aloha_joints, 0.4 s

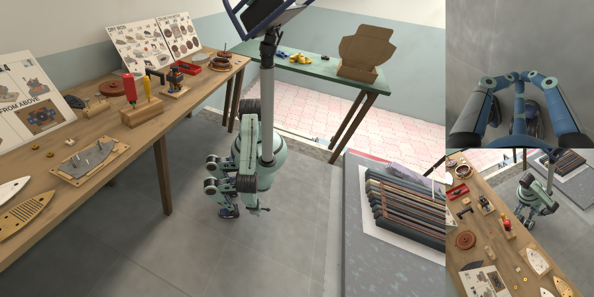R joints -79 116 87 93 3 -60, -187 121 116, -34 -37 -86, 58 64 -51, 4, tips 0 -10 146, 9 5 147, -9 5 147. Torso joints 17. Base. Camera 193 950 1412, -7 -75 -66, -99 0 10
[-1.374, 2.028, 1.516, 1.619, 0.047, -1.042, 0.03, 0.000, -0.010, 0.146, 0.009, 0.005, 0.147, -0.009, 0.005, 0.147, 0.017, 0.000, 0.000, 0.000]

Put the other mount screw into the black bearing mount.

[-1.347, 2.012, 1.492, 0.674, 0.061, -0.121, 0.02, 0.000, -0.010, 0.147, 0.007, 0.005, 0.146, -0.007, 0.005, 0.146, 0.017, 0.000, 0.000, 0.000]
